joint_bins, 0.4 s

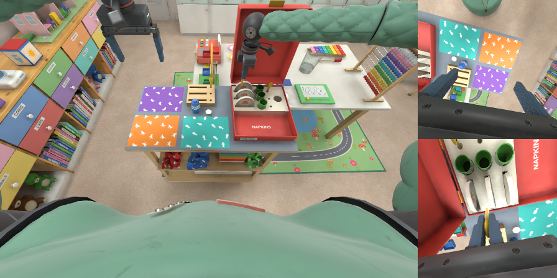R joints 93 42 -106 103 88 -76 -28, 772 -167 940, 0 0 -100, -100 0 0, 8. L joints 92 56 -78 130 -81 100 -105, 578 203 1162, 0 0 -100, 0 100 0, 110. Torso joints 717. Base. Head 0 60. Camera 130 1 1458, 49 0 -87, 0 -100 0

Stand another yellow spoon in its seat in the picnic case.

127 155 129 134 125 126 107 16 128 128 128 128 128 128 128 255 128 128 128 128 128 128
